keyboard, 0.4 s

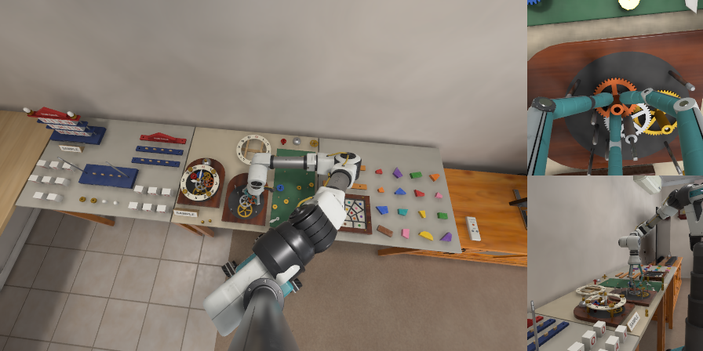R -54 1165 360, -9 100 -1, -66 -7 -75, 12, tips 0 -10 199, 11 7 199, -13 8 200. Base. Head -39 67. Camera 1228, 0 92 39, 100 0 0

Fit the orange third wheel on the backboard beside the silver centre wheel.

> d40 r37 w39 z14 thumb 0 -11 0 index 7 4 0 middle -6 3 0
